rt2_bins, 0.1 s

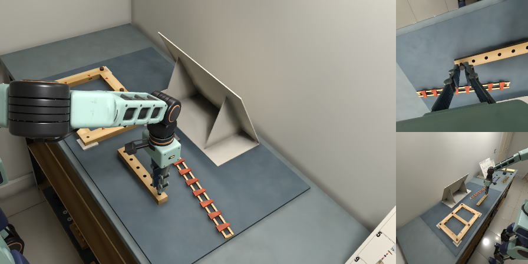R 450 -241 74, 1 0 -100, 1 100 0, 15. Base. Camera 11 -841 974, 50 54 -68, 79 -61 10

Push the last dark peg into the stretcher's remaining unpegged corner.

0 125 142 133 128 128 128 236 128 128 128
